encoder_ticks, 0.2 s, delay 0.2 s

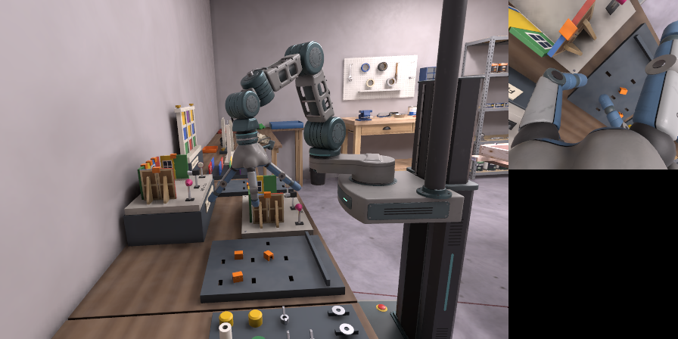R joints 18 -61 17 106 -6 60 -46, 464 208 122, -8 0 -100, -7 100 0, 36, tips 0 -27 157, 124 0 139, 0 28 157, -123 0 139. Torso joints 576. Base. Camera 421 988 402, 5 -97 -24, -100 -4 -5
2251,1356,2244,3250,1977,2736,1527,36,0,-27,157,124,0,139,0,28,157,-123,0,139,576,0,0,2048

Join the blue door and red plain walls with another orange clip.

2116,1484,2444,3053,1918,2762,1574,37,0,-28,157,124,0,138,0,28,157,-124,0,139,576,0,0,2048
